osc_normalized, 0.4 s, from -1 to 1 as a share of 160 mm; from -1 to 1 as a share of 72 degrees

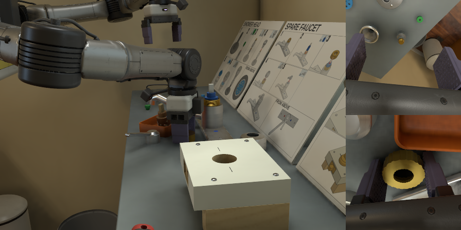R 557 -257 14, 0 0 -100, 39 92 0, 50. L 537 73 227, 3 -6 -100, -89 -45 0, 94. Camera 465 -1090 294, 8 96 -26, 99 -9 -4

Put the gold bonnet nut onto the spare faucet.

[0.005, 0.003, 0.247, 0.001, -0.001, 0.004, 0.14, 0.000, 0.000, 0.000, 0.000, 0.000, 0.000, -1.00]
